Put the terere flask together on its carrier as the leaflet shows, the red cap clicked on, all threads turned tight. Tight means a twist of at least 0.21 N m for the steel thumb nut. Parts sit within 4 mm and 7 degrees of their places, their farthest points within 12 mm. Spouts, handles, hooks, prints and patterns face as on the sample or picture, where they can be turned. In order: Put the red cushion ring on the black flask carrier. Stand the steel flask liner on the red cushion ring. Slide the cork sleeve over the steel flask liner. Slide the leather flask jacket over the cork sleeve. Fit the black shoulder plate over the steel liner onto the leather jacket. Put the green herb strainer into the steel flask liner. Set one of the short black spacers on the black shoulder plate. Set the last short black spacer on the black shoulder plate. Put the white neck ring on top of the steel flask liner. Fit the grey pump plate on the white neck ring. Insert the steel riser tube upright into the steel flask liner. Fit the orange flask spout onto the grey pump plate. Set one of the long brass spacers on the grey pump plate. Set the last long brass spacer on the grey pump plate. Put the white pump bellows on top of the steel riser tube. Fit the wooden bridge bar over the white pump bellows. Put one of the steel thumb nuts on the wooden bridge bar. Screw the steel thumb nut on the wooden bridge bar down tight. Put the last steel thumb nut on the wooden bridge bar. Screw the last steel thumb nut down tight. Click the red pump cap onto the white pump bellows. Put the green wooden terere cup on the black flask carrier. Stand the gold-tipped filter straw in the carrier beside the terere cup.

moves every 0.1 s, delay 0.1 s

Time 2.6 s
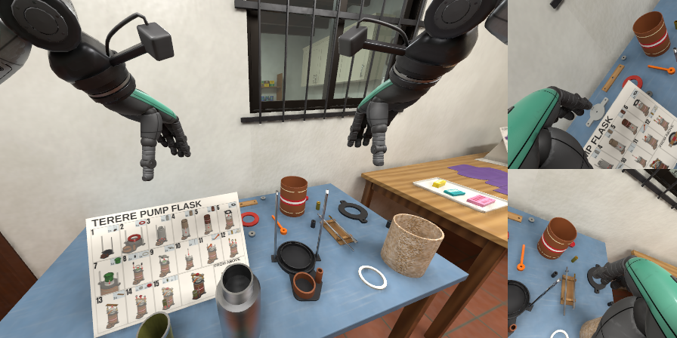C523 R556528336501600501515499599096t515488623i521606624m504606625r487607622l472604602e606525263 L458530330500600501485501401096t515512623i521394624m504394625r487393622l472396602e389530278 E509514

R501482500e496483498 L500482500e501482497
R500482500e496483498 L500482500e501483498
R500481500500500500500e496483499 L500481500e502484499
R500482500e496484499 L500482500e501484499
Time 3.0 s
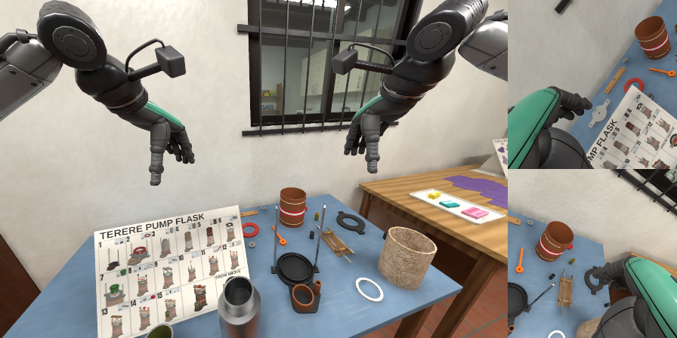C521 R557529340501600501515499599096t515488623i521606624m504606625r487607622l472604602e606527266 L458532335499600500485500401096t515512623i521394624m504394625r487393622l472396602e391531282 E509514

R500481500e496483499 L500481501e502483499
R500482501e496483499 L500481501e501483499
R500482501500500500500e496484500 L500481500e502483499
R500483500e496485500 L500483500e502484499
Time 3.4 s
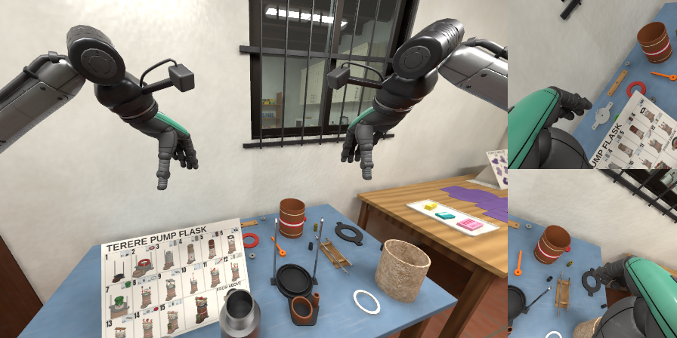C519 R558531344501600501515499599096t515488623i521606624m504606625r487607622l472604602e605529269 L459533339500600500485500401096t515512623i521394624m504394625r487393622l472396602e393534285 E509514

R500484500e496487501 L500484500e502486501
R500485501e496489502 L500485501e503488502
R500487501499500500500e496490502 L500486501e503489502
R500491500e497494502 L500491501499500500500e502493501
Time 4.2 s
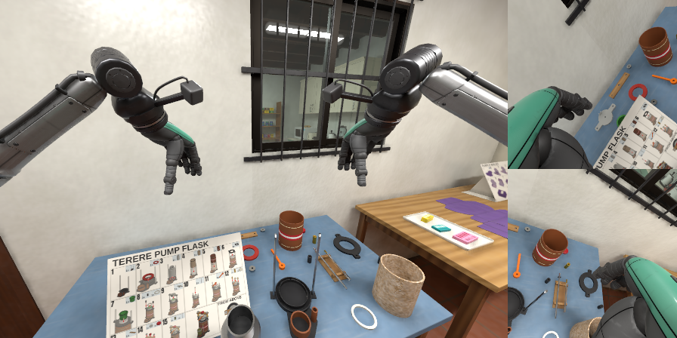C517 R558533348501600500515500599096t515488623i521606624m504606625r487607622l472604602e602533274 L460535343499600499485499401096t515512623i521394624m504394625r487393622l472396602e395536289 E509514

Re500499500 Le500500499
hold
E503509
E512532
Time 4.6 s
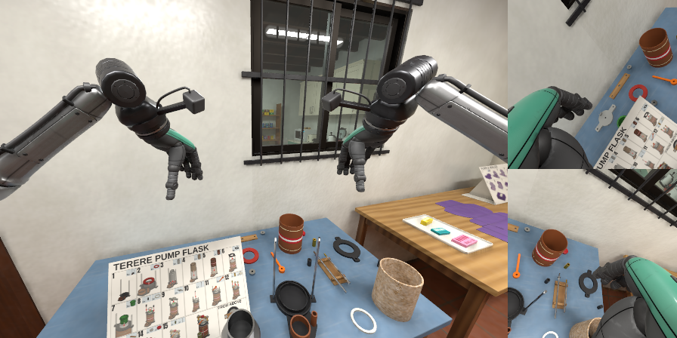C516 R558536349501600500515500599096t515488623i521606624m504606625r487607622l472604602e602537275 L460538344500600499485499401096t515512623i521394624m504394625r487393622l472396602e395540290 E509514

E523563
E532588
E534595
E528579
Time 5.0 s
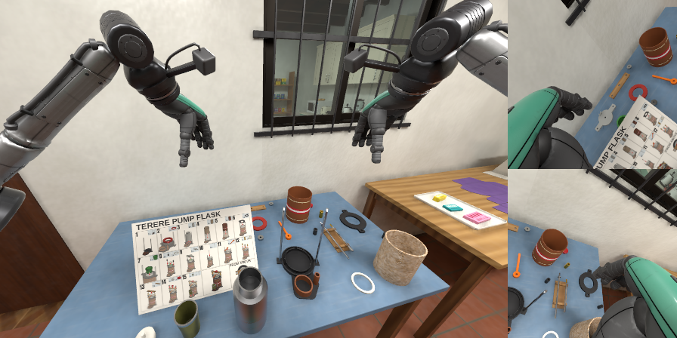C528 R568532345501600499523500597096t515488623i521606624m504606625r487607622l472604602e606532267 L469534347499600499477499403096t515512623i521394624m504394625r487393622l472396602e400536298 E513526

hold
hold
hold
hold
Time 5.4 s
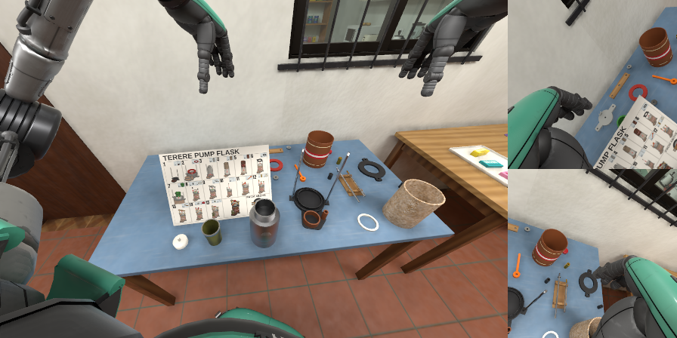C543 R579526340501600499532500595096t515488623i521606624m504606625r487607622l472604602e609527259 L481528352499600499468499405096t515512623i521394624m504394625r487393622l472396602e408530310 E519541

hold
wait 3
Ri498500500m500487500r500495501
Ri496500500m500461491r500472499l501485506
Ri495500500m501444468r501440477l505454502
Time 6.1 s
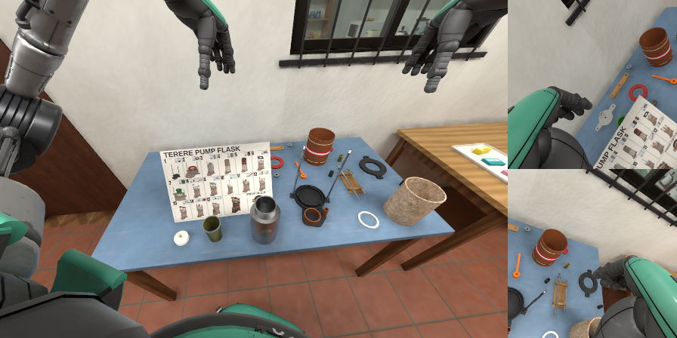C544 R579526340500600499532500595096t515488623i520606624m504597625r487603622l472604603e609527258 L481528352499600499467499405096t515512623i521394624m504394625r487393622l472396602e408530310 E519541

Rm502455454r502443452l507438477
Ri498500500m502479461r505469448l506455454
Rr502494470l504484459
Rr500499493l500499480
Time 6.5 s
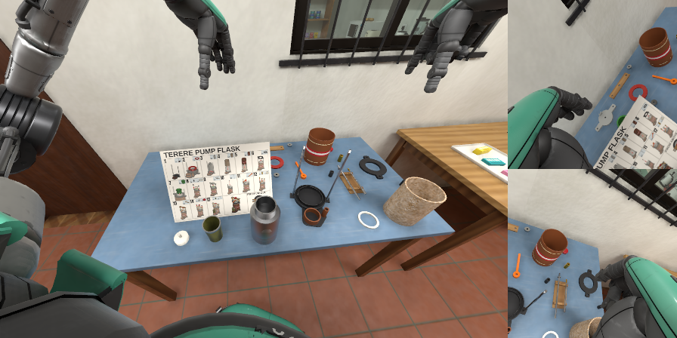C544 R579526340501600499533500595072t515488623i516605624m506544578r490540572l478538572e609527258 L481528352499600499467499405096t515512623i521394624m504394625r487393622l472396602e408530310 E519541

Rr500500498l501500497
R500503502t500504501i500496501r500500498l501500497 L497498500501501499500
R500512507500499500500t500510501i500490501 L490493501503505498500
R500524515500498500500t500512501i500489501l500501498 L480487502505510497500
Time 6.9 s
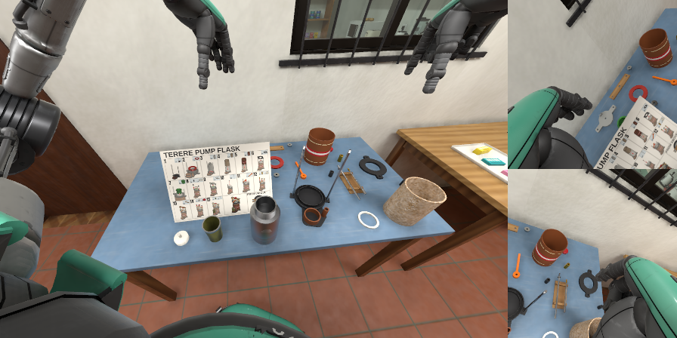C544 R579527340500600499532500595068t515490624i515602625m506544575r490540567l479538561e609527258 L480527352500600500466500406096t515512623i521394624m504394625r487393622l472396602e407530310 E519541

R500538524500497500500t500511500i500487496 L468480504508515496500
R500548530500496500500t500510494i500487488 L459474506510519494500
R501553533501496500500t500512487i501487483 L454470507511522493500
R502555534501496500500t501511483i501490487 L453469507511523492500
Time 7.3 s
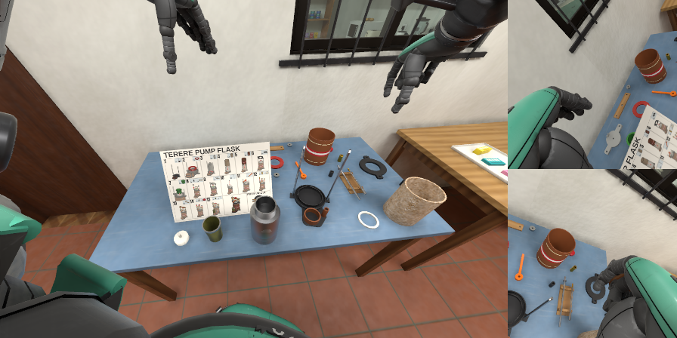C544 R580544351500600499528501596042t515506621i516583617m506544575r490540567l479539560e608534260 L467518354509599511446514417096t515512623i521394624m504394625r487393622l472396602e397531301 E519541

R502555534501496500500t501509488i501490494 L455470506510522492500
R502555534501496500500t501511494i500497499e489518510 L460474506509520492500
R502555534501495500500t499504498i500496500e487516511 L470481505507515494500
R502555534501495500500t500504499 L481489503504509496500
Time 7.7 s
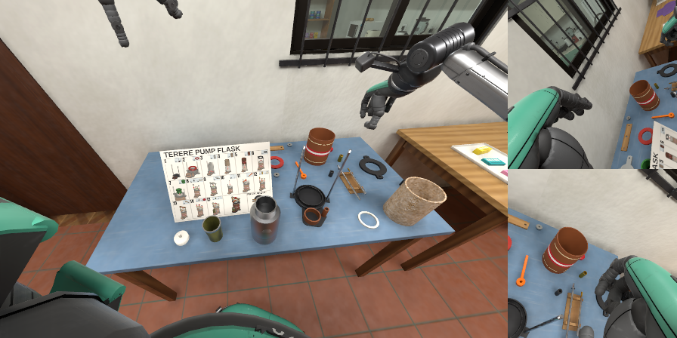C544 R580567365500600499522501598024t517520607i517573608m506544575r490540567l479539560e604542264 L450506358525595519426532440096t515512623i521394624m504394625r487393622l472396602e389532292 E519541

R502555534501496500500 L492495501502504499500
R502555534501496500500t501502500
R502554533501496500500t500500499i500497499m500500499r500500499l500500499 L501499500500500500500
R501548530501496500500t500499500i500499500l501500500
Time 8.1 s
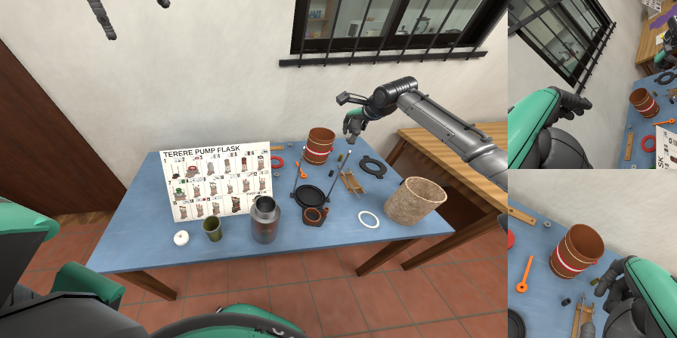C544 R581590379500600499515501599020t517523606i517571608m506544575r490540567l479539560e594549271 L446504358528594521424535445096t515512623i521394624m504394625r487393622l472396602e388532291 E519541

R500536523t500502500i500498500
R500523515502498499500t500501501i500501501
R501510507i500501500m500500501
R501502502501500500500
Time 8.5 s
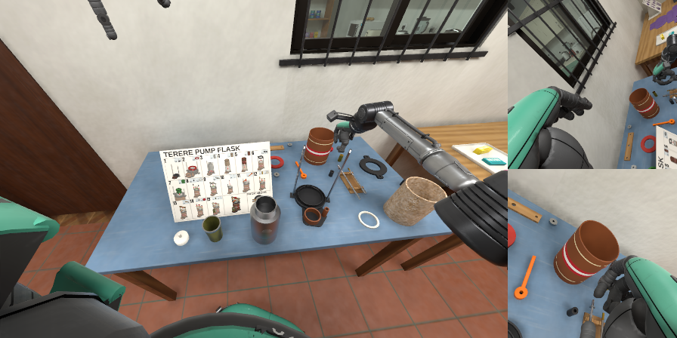C544 R581604388500600500511500599018t517523606i517570608m506544574r490540566l479539560e580551279 L446504358528594520424535445096t515512623i521394624m504394625r487393622l472396602e388532291 E519541

hold
hold
B500499502
L499500500 B502493508
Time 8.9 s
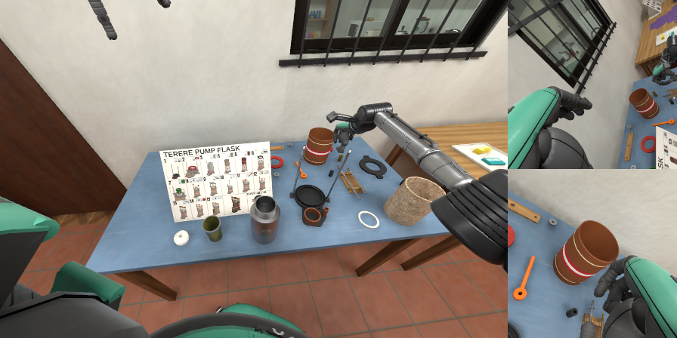C544 R582604388500600500511500599019t517523607i517570607m506544575r490540566l479539560e578551279 L446504358528594520424535445096t515512623i521394624m504394625r487393622l472396602e388532291 E519541

B504484517
B506474529
B508465539
B511457548
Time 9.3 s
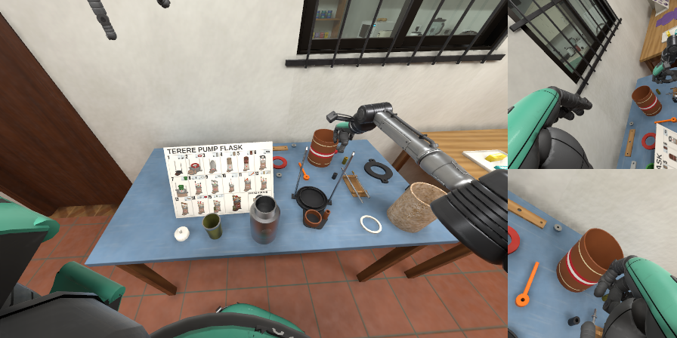C544 R582603388500600500511500599019t517523607i517570607m506544575r490540566l479539560e579551278 L446504358529594520424535445096t515512623i521394624m504394625r487393622l472396602e388532293 E519541

B513450556
B515444564
B517439570
B518435574
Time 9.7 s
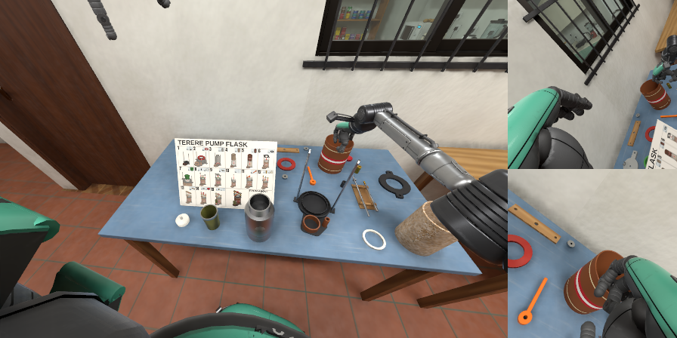C544 R582603388500600500511500599019t517523607i517570607m506544575r490540566l479539560e577551278 L446504358528594520424535445096t515512623i521394624m504394625r487393622l472396602e387532295 E519541

B519433576
B519432578
B520432578
B519434576
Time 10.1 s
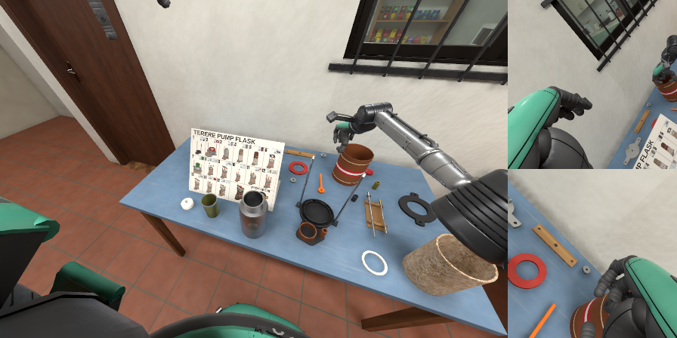C544 R582603388500600500511500599019t517523607i517570607m506544575r490540566l479539560e576551278 L446504358528594521424535445096t515512623i521394624m504394625r487393622l472396602e386532295 E519541

B518437572
B516441567
B514446560
B512453553
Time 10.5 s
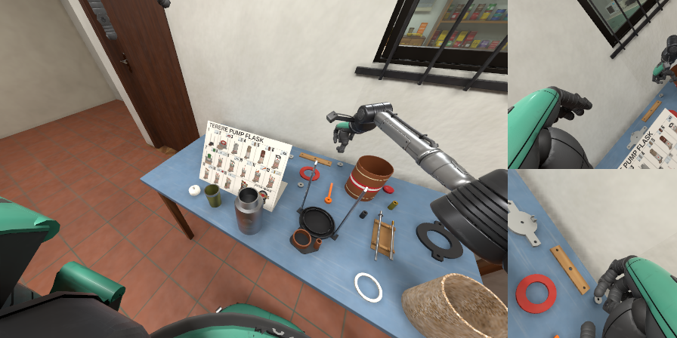C544 R581604388500600500511500599019t517523607i517570607m506544575r490540566l479539560e576551278 L446504358528594520424535445096t515512623i521394624m504394625r487393622l472396602e386532294 E519541

B510461545
B507470535
B505479524
B503488514
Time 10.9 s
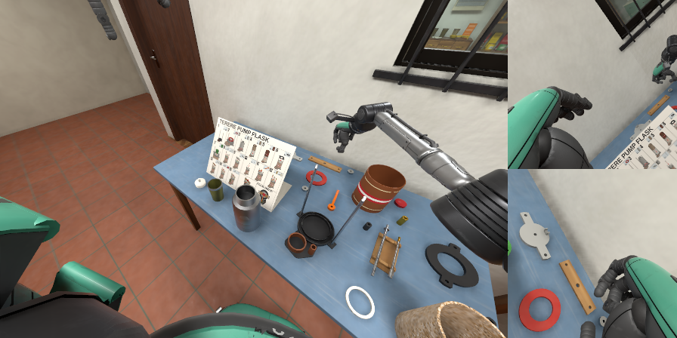C544 R581604388500600500511500599019t517523607i517570607m506544575r490540566l479539560e577551279 L446504358528594520424535445096t515512623i521394624m504394625r487393622l472396602e387532292 E519541

hold
hold
hold
hold
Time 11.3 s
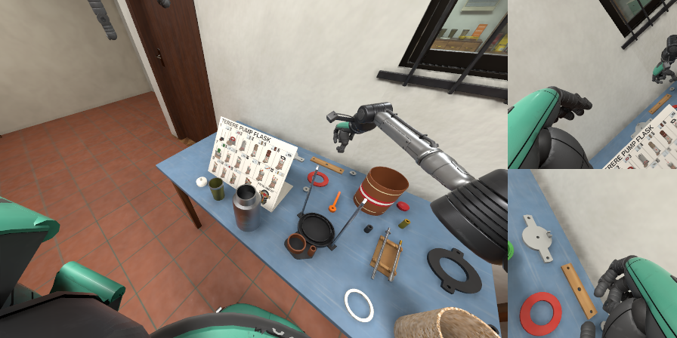C544 R582604388500600500511500599019t517523607i517570607m506544575r490540566l479539560e579551279 L446504358528594520424535445096t515512623i521394624m504394625r487393622l472396602e388532291 E519541

hold
hold
hold
hold
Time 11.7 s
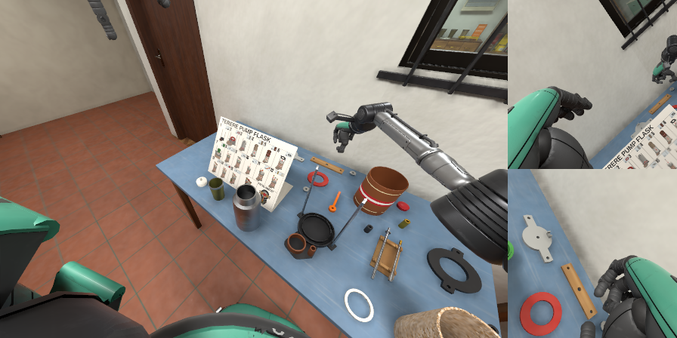C544 R581604388500600500511500599019t517523607i517570607m506544575r490540566l479539560e578551279 L446504358528594520424535445096t515512623i521394624m504394625r487393622l472396602e388532291 E519541

hold
R500501500 L500501500
R500506500e500509500 L501505500e502508503
R500513500e502520500 L501512501e504517506
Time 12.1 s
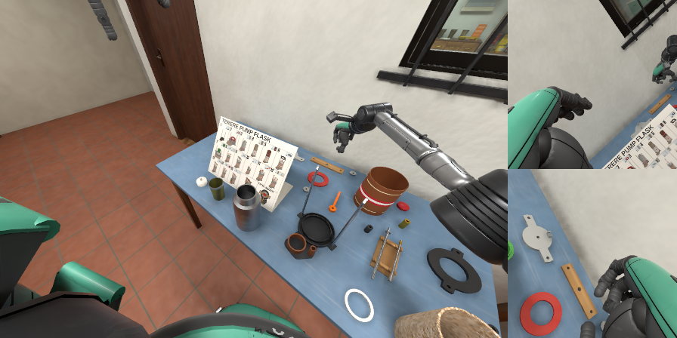C544 R582604388500600500511500599019t517523607i517570607m506544575r490540566l479539560e579551279 L446504358528594520424535445096t515512623i521394624m504394625r487393622l472396602e388532291 E519541

R500521500e504529500 L500519501e505525509
R501524501499500500500e504531500 L500523502e502526506
R500528500e504534501 L500528501499500500500e500528503
R500527500e505534500 L500527500e500527503
